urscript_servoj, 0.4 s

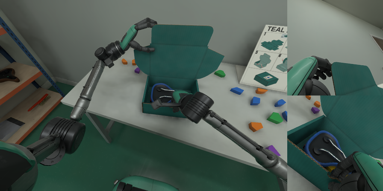R joints 38 32 -56 123 11 -87 55, 445 -36 67, 7 1 -100, 99 14 8, 0, tips 16 41 124, 22 53 125, 4 52 124, -12 51 122, -27 51 109. L joints 39 16 -6 77 124 -57 -72, 616 93 283, 33 -91 -23, -26 15 -95, 68, tips 16 -5 124, 21 -88 125, 4 -90 125, -13 -90 121, -27 -91 108. Torso joints 242. Base. Head 13 43. Camera 133 19 510, 62 17 -77, 22 -97 -3
servoj([0.6686, 0.5541, -0.9814, 2.1543, 0.1897, -1.5114, 0.9647]) # right
rq_move(255) # right
set_thumb([0.016, 0.041, 0.124]) # right
set_index([0.022, 0.053, 0.125]) # right
set_middle([0.004, 0.052, 0.124]) # right
set_ring([-0.012, 0.051, 0.122]) # right
set_little([-0.027, 0.051, 0.109]) # right
servoj([0.6739, 0.2743, -0.1062, 1.3462, 2.1590, -0.9903, -1.2531]) # left
rq_move(74) # left
set_thumb([0.016, -0.005, 0.124]) # left
set_index([0.021, -0.088, 0.125]) # left
set_middle([0.004, -0.090, 0.125]) # left
set_ring([-0.013, -0.090, 0.121]) # left
set_little([-0.027, -0.091, 0.108]) # left
set_torso([0.242])
set_base([0.000, 0.000, 0.0000])
set_head([0.2281, 0.7513])

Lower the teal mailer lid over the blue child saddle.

servoj([0.6573, 0.5566, -0.9876, 2.1361, 0.1839, -1.4934, 0.9692]) # right
set_thumb([0.020, 0.078, 0.102]) # right
set_index([0.019, 0.034, 0.115]) # right
set_middle([0.005, 0.044, 0.120]) # right
set_ring([-0.012, 0.045, 0.119]) # right
set_little([-0.027, 0.050, 0.109]) # right
servoj([0.7581, 0.2163, -0.0474, 1.1803, 2.1941, -1.3477, -1.7719]) # left
rq_move(179) # left
set_thumb([0.018, -0.037, 0.120]) # left
set_index([0.020, -0.071, 0.124]) # left
set_middle([0.004, -0.079, 0.125]) # left
set_ring([-0.013, -0.084, 0.121]) # left
set_little([-0.027, -0.086, 0.109]) # left
